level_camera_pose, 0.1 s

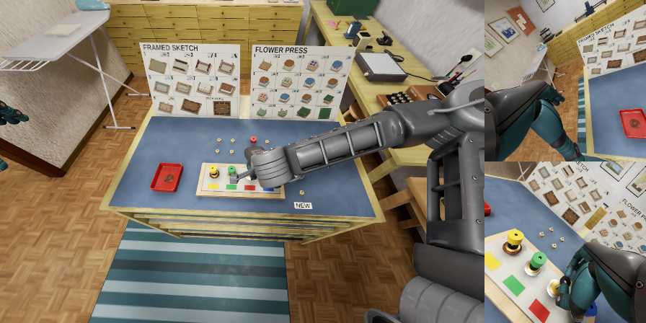R 30 492 274, 0 100 0, -16 0 99, 7, tips 18 31 107, 18 61 108, 7 44 64, -11 42 57. L -412 218 185, 0 100 0, 41 0 -91, 96, tips 15 12 123, 21 -106 124, 4 -106 125, -13 -107 122. Base. Head -24 58. Camera 1431, 0 85 53, 100 0 0
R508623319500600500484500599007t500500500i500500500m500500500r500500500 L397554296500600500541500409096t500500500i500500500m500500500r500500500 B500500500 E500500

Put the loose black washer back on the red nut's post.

R508624319500600500484500599000t500503498i501495498
